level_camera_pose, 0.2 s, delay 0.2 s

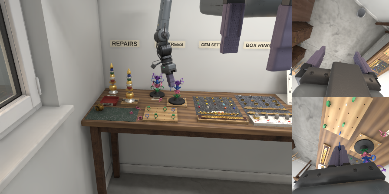R 150 460 1258, 21 96 -19, -43 26 87, 6. L 148 67 314, 0 100 0, -25 0 97, 94. Base. Camera 628, 0 39 92, 100 1 0
R538615565521596481457526587006 L537517329500600500475500597094 B500500500

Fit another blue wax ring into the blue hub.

R545604586512595471428528563007
